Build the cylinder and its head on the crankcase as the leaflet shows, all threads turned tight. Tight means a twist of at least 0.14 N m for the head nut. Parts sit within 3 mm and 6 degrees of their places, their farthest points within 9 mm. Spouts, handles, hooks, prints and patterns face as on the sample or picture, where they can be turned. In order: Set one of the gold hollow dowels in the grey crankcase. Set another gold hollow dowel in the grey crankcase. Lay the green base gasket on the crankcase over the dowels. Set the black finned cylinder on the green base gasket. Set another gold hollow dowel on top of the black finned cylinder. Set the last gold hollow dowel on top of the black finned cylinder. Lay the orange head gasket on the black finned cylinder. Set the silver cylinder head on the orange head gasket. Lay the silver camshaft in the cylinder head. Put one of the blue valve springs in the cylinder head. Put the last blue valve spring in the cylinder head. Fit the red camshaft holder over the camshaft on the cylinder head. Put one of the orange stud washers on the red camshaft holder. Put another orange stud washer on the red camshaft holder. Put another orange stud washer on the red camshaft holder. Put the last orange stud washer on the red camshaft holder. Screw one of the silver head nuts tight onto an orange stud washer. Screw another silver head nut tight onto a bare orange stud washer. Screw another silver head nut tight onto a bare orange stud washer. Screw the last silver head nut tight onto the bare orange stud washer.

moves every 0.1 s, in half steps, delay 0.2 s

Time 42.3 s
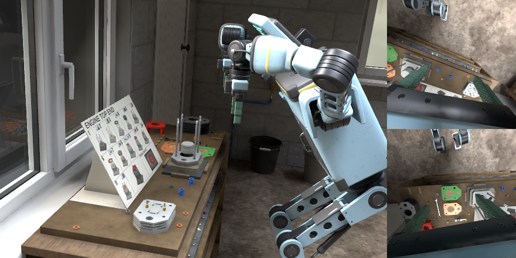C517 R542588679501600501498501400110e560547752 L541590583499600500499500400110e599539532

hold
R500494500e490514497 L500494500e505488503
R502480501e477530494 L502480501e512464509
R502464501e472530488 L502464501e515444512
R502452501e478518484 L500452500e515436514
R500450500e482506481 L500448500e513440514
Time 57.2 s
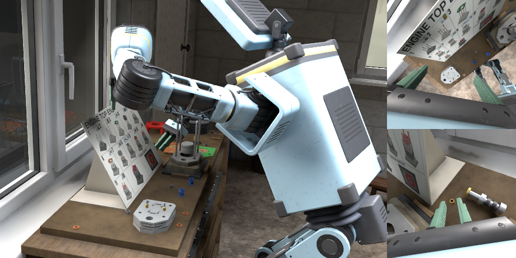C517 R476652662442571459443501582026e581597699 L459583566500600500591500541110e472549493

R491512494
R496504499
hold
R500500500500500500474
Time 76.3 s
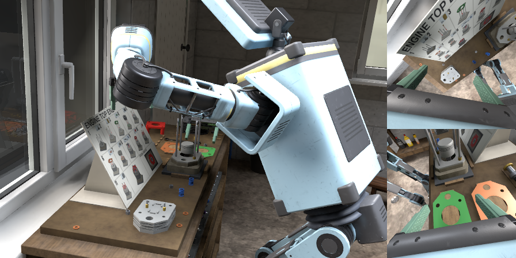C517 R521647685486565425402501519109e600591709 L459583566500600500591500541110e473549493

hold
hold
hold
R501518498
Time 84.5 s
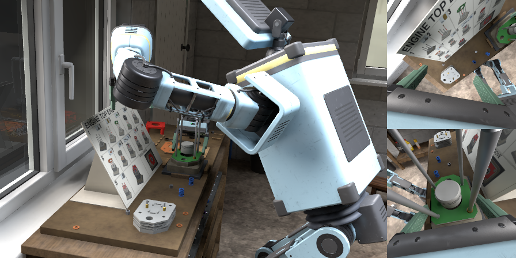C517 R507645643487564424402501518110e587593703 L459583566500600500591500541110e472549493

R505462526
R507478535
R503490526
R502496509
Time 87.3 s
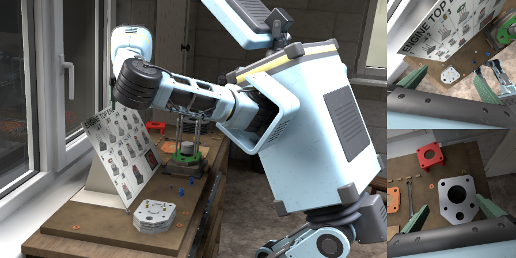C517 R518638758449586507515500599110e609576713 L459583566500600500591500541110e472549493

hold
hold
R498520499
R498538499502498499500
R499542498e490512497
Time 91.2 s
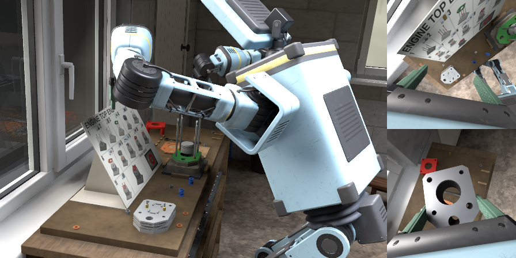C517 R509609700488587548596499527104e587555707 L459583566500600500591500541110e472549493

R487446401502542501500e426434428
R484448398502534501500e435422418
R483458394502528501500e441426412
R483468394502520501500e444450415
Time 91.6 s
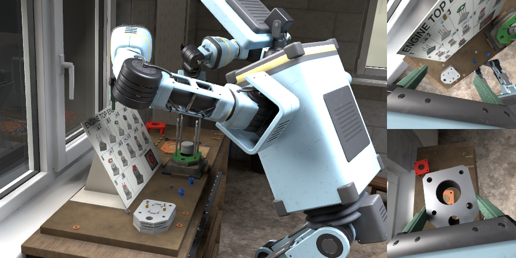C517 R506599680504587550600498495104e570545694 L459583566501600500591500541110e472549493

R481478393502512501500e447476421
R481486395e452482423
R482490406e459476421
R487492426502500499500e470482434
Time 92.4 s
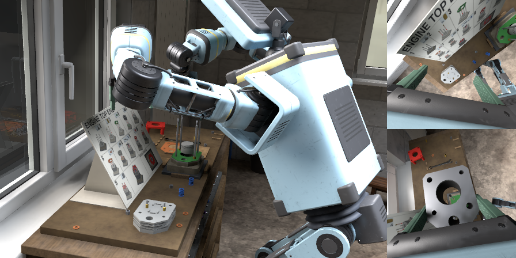C517 R499594644511587549598498482104e552532664 L459583566501600500591499541110e472549493

R501492498504500501500
hold
R501492498504500499500
hold
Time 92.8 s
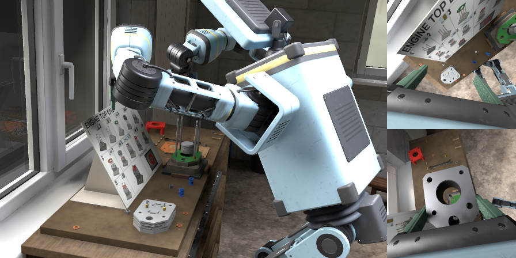C517 R499594644510586549598499482104e552532664 L459583566500600500591500541110e472549493

hold
hold
hold
R502490499
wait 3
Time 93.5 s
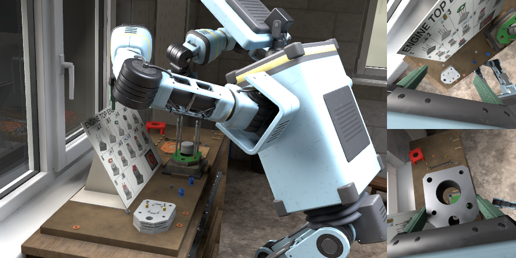C517 R499594644511586550598498482104e552532663 L459583566501600500591500541110e472549493

R512492478
R525492461504500499500
R529492454
R525492459
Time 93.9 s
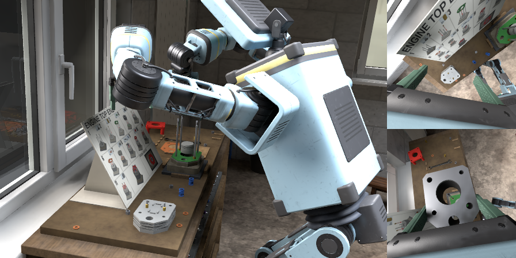C517 R501594641511586550598498482104e552531663 L459583566501600500591500541110e472549493

R517492476504500501500
R506494491
hold
hold
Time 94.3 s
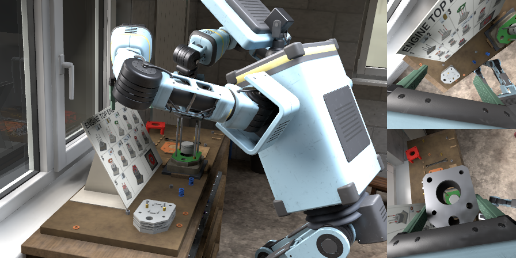C517 R505594635510585551598499482104e551530660 L459583566501600500591500541110e472549493

R501504498
R501514498
R501518498
R501514498
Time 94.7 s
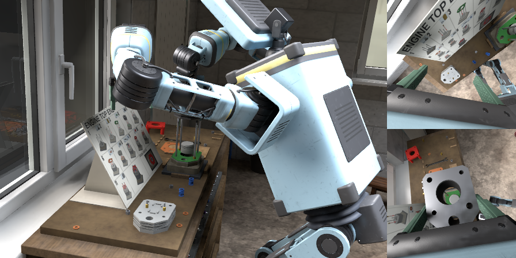C517 R505595635511585551598499481104e551530660 L459583566500600500591500541110e472549493

R501512498
R501510498
R502506499
hold
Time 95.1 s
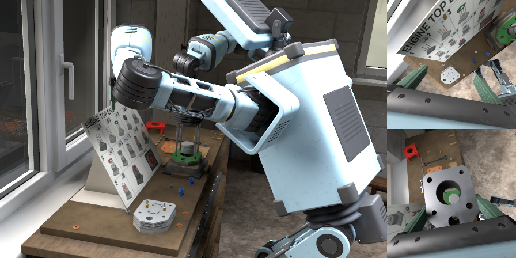C517 R505600635510585551598499482104e550532660 L459583566500600500591500541110e472549493

hold
R500492500
R500494500
R500514500
R501536498
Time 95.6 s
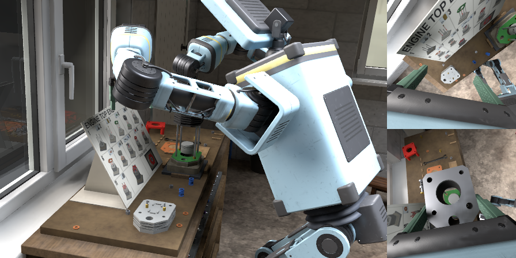C517 R505601635511585551598499482104e549533661 L459583566501600500591500541110e472549493

R501558498501498498500
R500562500
R500558500
R502550499500500500500
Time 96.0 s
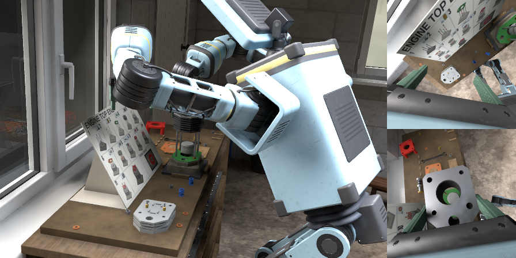C517 R505609635511585551598498482104e547537661 L459583566500600500591500541110e472549493

R501542498499500502500
R500538500
R500542500
R500544500
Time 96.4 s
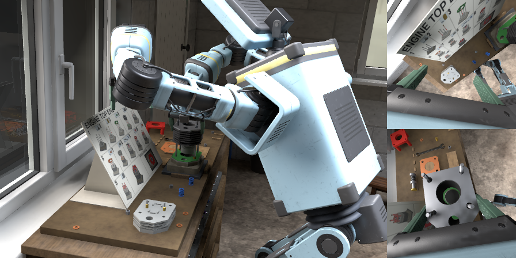C517 R505621635511586550598498482104e545544661 L459583566500600500591500541110e472549493

R500542500503500505500e495516497
R500538500e496516499
R500524500e498510499
hold
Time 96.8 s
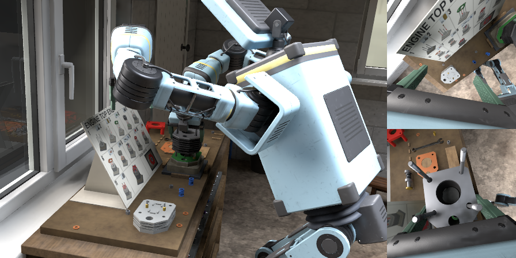C517 R505629635511586550598498482104e543549660 L459583566500600500591500541110e472549493

hold
hold
R500508500503500503500
R500514500505500503500
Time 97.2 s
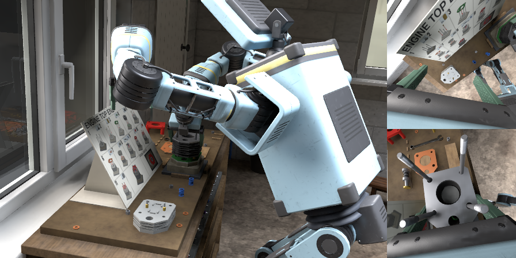C517 R505632635510586550598499482104e543550660 L459583566500600500591500541110e472549493

R501518498505500503500
R501518498
R501518498
R499516498502500501500
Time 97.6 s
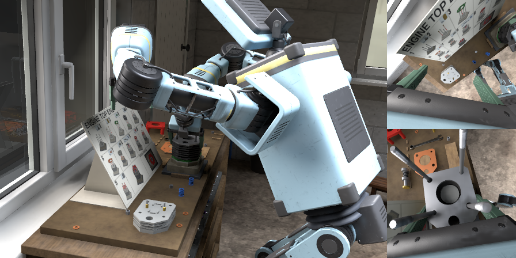C517 R505634635510585552598499482104e542551659 L459583566500600500591500541110e472549493

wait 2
R501510498
hold
R501508498
R501502498502500501500
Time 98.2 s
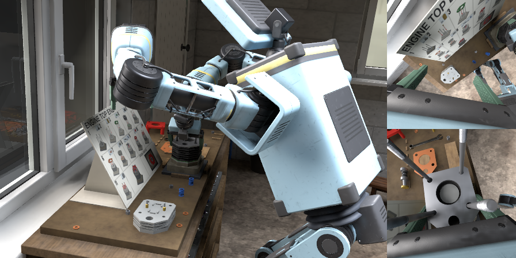C517 R505636635510584553598499482104e542553658 L459583566500600500591500541110e472549493

R500500500500500500510
hold
hold
hold
hold
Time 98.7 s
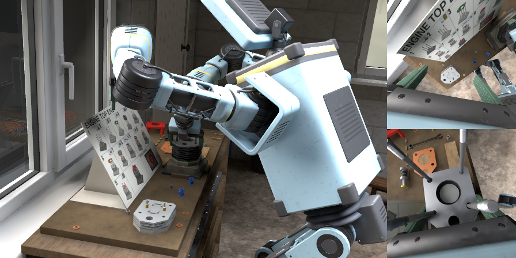C517 R505636635511585552598499482104e542553658 L459583566500600500591500541110e472549493

hold
R500494500
R500476500
R501454504e508468502
R503438521502500499500e517454513
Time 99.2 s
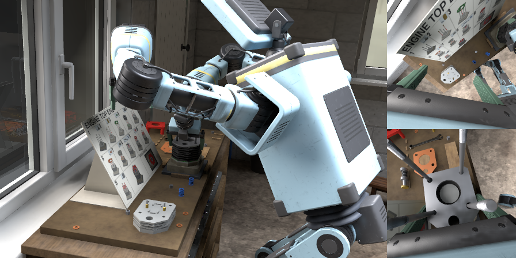C517 R505635635510584553598499482110e542552658 L459583566500600500591500541110e472549493

R506428541504500499500
R507424558504500499500
R508424570506500500500
R507434583506500500500
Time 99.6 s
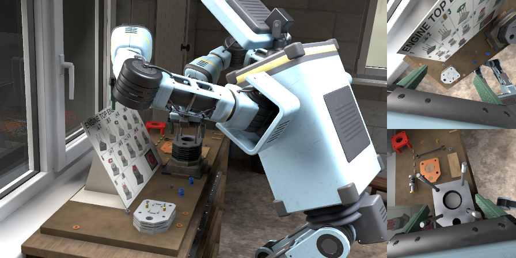C517 R506623639510584554598499482110e545543661 L459583566500600500591500541110e472549493

R509452591509502498460
R509488598509502498460
R510520600509500498460
R509542596507500498460
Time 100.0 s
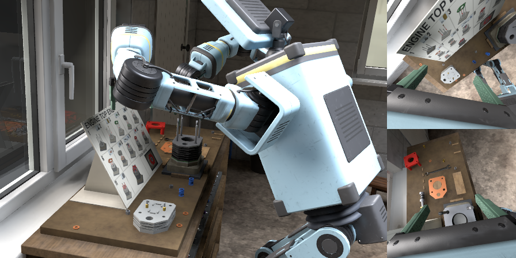C517 R507609656511581558598500482103e554535671 L459583566500600500591500541110e472549493

R509554589507500498460
R508560587506500500466e511528530
R508558587506500500500
R508556587506500500500e515546537
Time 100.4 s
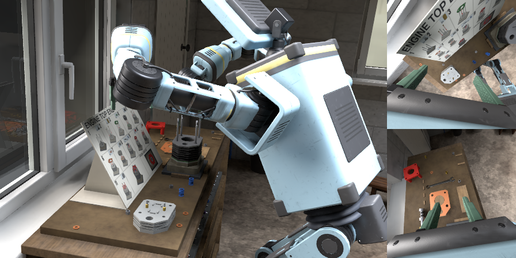C517 R510617677512578562598499482045e559539681 L459583566500600500591500541110e472549493

R510560586507500498500e519564545
R510560588507500498500e525570546
R508558585506500500500e526570540 Le500500500
R510558586506500500500e528564534
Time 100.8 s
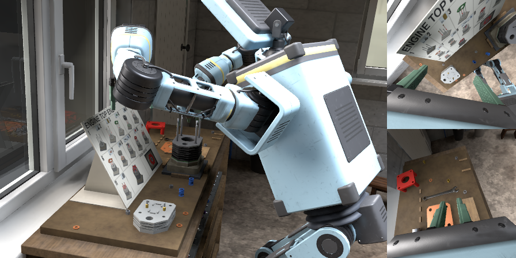C517 R512630696514575565598498481026e563549689 L459583566500600500591500541110e472549493

R509554581506500500500e517552521
R507544566504500499500e515542514
R504532547504498499500e515538512
R502516523e512526509
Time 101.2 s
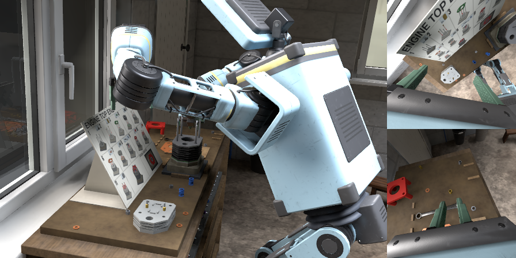C517 R514642715514572568598498481026e568563696 L459583566500600500591500541110e472549493

Re503506503
hold
hold
hold
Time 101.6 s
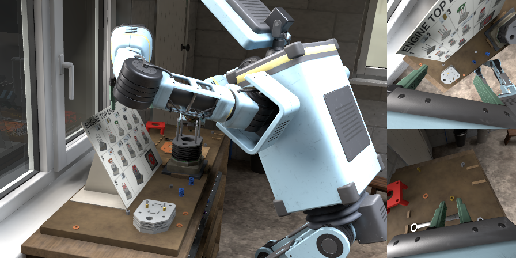C517 R514647721514570570598498482026e570568698 L459583566500600500591500541110e472549493

hold
R500502500
hold
hold
hold
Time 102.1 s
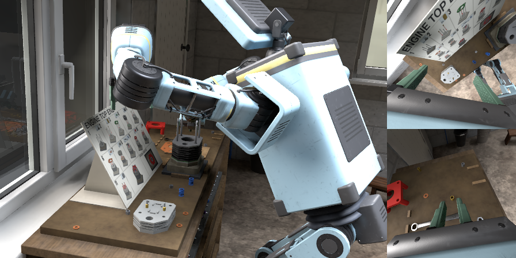C517 R514647721514570570598498482026e570568698 L459583566500600500591500541110e472549493

R502516515
R504532530500502500500
R507538535
R505530528
R504524524
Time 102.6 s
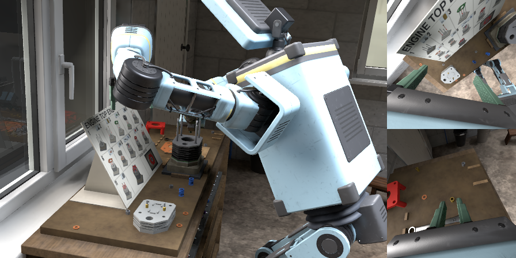C517 R515650724515570570598498481026e570570698 L459583566500600500591500541110e472549493

R503520519
R503512511
hold
hold
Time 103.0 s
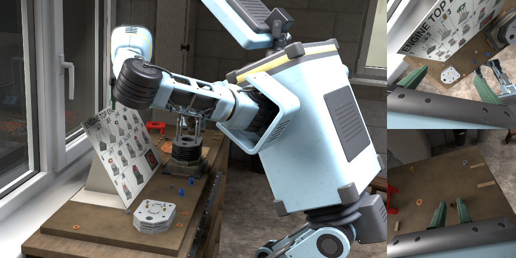C517 R516656730515570570598498481026e571574698 L459583566500600500591500541110e472549493

R498500499500500500474
hold
hold
hold
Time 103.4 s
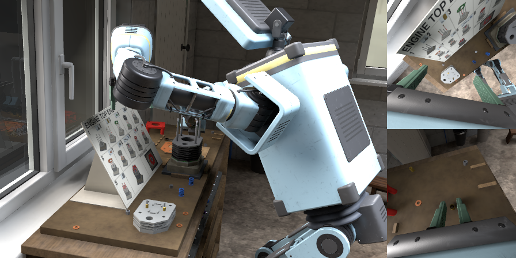C517 R516657731515570570598498481019e571575698 L459583566500600500591500541110e472549493

hold
hold
R501476496500496500500
R499452487500488500500
R497440466500466500500
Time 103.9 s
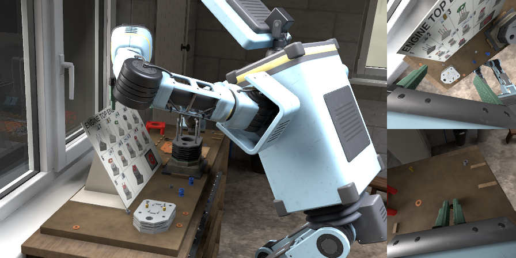C517 R516656730515570570598498481010e571575698 L459583566500600500591500541110e472549493

R497440441500444500500e557452534
R495436426500430500500e569454535
R493432419500424500500e571448529
R492430415500422500500e567444522 Le500498500
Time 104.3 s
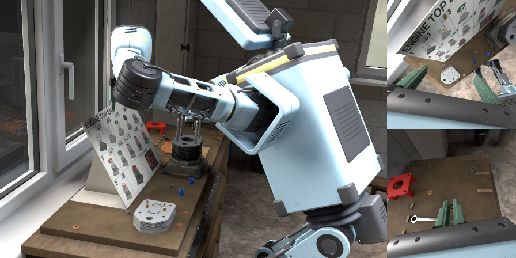C517 R515643721492570571599499513010e579565704 L459583566501600500591499541110e472549493

R495434410500422500500e571450519
R498434408500422500500e578470519
R498432408500420500500e584484519
R500434409498420499500
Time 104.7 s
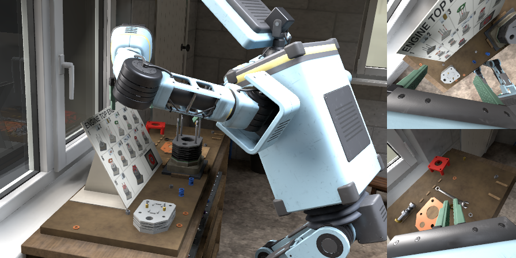C517 R514628702454570554575499566010e594554709 L459583566500600500591499541110e472549493

R500432407498422499500e571484507
R499434402500424500500
R502436401500428500500e536482497
R501444397498436499500e512480495
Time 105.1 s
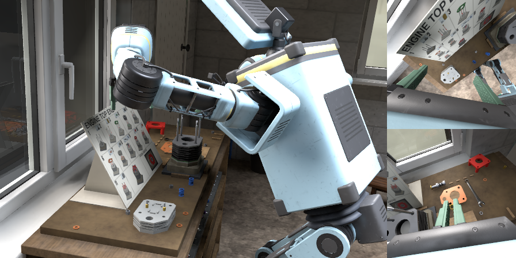C517 R514613681432571519526500597010e610550712 L459583566501600500591499541110e472549493

R498456394498448499500e482474491
R492468390498464499500e452472487
R490482390498480499500e430476483
R488492391500490500500e413478477
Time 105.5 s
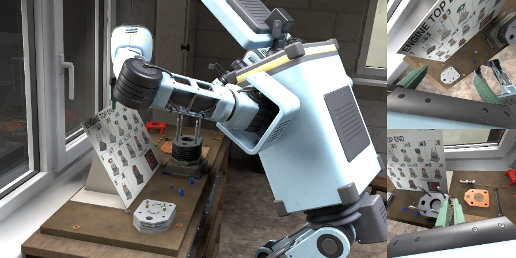C517 R514602658430570487482500598010e613545711 L459583566500600500591500541110e472549493

R489498395500496500500e406482471
R490500412e415492469
R492500436e438492475
R495500465
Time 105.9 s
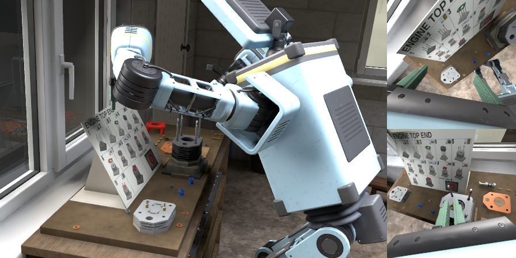C517 R512600635431571483475500597010e595540705 L459583566500600500591500541110e472549493

R499500487
hold
hold
R499512502
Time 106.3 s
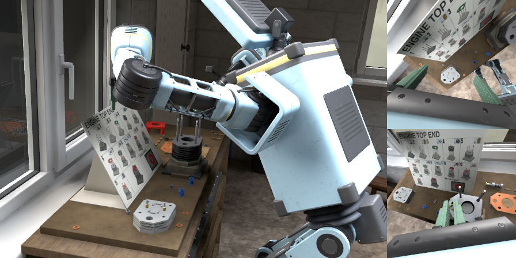C517 R511600629431571483476500597010e586539702 L459583566500600500591500541110e472549493

R499526502
R499530502
R502524501
R502514501
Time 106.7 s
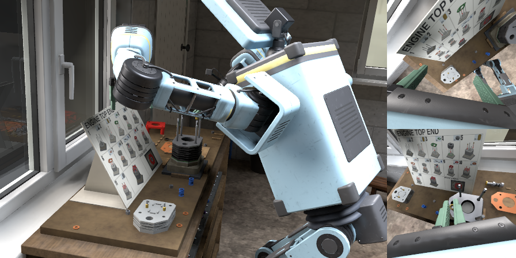C517 R511604629431571483476500597010e585541702 L459583566500600500591500541110e472549493

R502514501
hold
hold
R502502501
R502492501e503478495
